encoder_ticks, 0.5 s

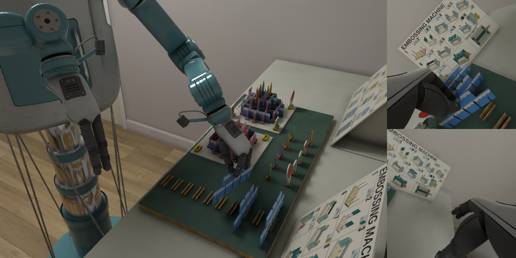R joints 93 12 -93 101 -127 87 -89, 473 18 329, 0 0 -100, 100 0 0, 96, tips 15 -12 123, 21 106 124, 4 106 125. L joints 11 35 -17 103 12 -72 43, 469 342 123, 1 0 -100, -94 -34 -1, 0, tips 15 -41 124, 16 -54 126, 7 -44 68. Torso joints 457. Base. Camera 1008 -53 710, -73 38 -56, 48 88 -3
3101,2182,991,3194,601,3039,1035,96,15,-12,123,21,106,124,4,106,125,2171,2447,1858,3225,2179,1234,2542,0,15,-41,124,16,-54,126,7,-44,68,457,0,0,2048

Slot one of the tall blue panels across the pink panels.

3102,2182,992,3194,602,3039,1034,96,15,-12,123,21,106,124,4,106,125,1852,2830,2019,3338,2676,1587,2184,0,16,-49,122,17,-45,123,7,-44,63,457,0,0,2048
